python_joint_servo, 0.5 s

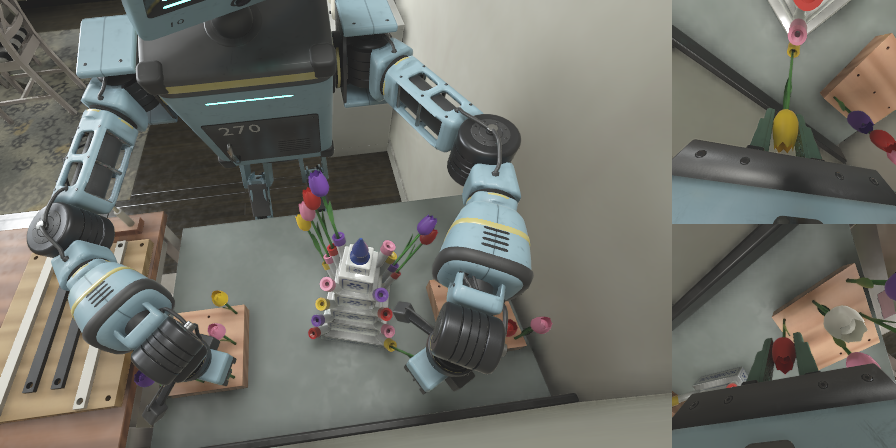R joints 97 20 -75 70 -108 93 68, 596 -130 158, 0 0 -100, -34 -94 0, 27. L joints 114 30 -93 58 91 -85 54, 652 271 223, 4 -2 -100, -43 90 -3, 27. Torso joints 432. Base. Camera 719 117 853, -53 3 -85, 12 99 -3
right.servo_j([1.692, 0.347, -1.312, 1.222, -1.886, 1.616, 1.179])
right.gripper.move(0.027)
left.servo_j([1.981, 0.527, -1.618, 1.020, 1.587, -1.480, 0.938])
left.gripper.move(0.027)
torso.move(0.432)
base.move(0.000, 0.000, 0.000)

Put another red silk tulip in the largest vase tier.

right.gripper.move(0.026)
left.servo_j([1.918, 0.487, -1.617, 0.933, 1.566, -1.432, 0.890])
left.gripper.move(0.026)
